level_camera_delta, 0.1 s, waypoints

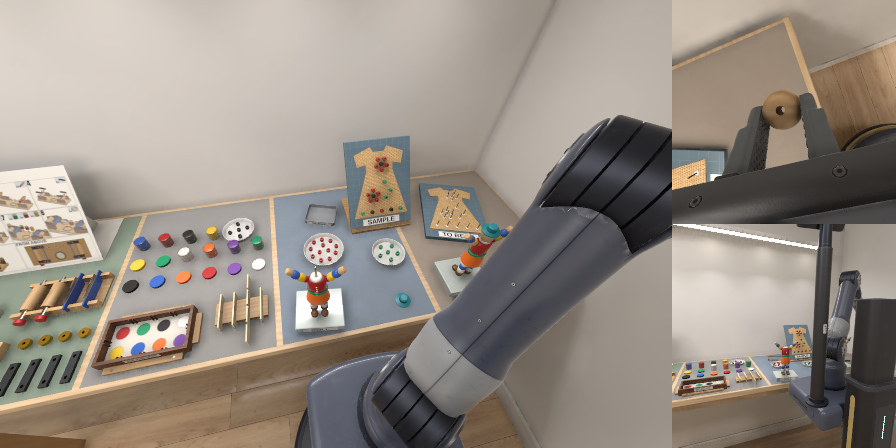R 583 506 392, 45 89 6, 12 1 -99, 29. Base. Camera 700, 0 74 67, 100 0 0

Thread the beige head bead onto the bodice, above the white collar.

R441483481498498501493 B500500500
